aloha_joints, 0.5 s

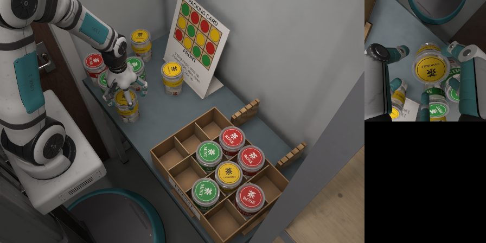R joints -26 13 138 0 29 -49, 373 151 175, 0 0 -100, 26 96 0, 99, tips 0 -57 147, 54 -17 147, 34 46 147, -34 47 146, -55 -18 146. Torso joints 799. Base. Camera 121 -552 1155, 30 43 -85, 80 -60 -2
[-0.449, 0.225, 2.411, -0.007, 0.505, -0.850, 0.62, 0.000, -0.057, 0.147, 0.054, -0.017, 0.147, 0.034, 0.046, 0.147, -0.034, 0.047, 0.146, -0.055, -0.018, 0.146, 0.799, 0.000, 0.000, 0.000]

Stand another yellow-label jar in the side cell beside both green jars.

[-0.493, 0.268, 2.398, -0.001, 0.475, -0.816, 0.63, 0.000, -0.058, 0.147, 0.055, -0.018, 0.147, 0.035, 0.047, 0.147, -0.034, 0.047, 0.146, -0.055, -0.018, 0.146, 0.799, 0.000, 0.000, 0.000]
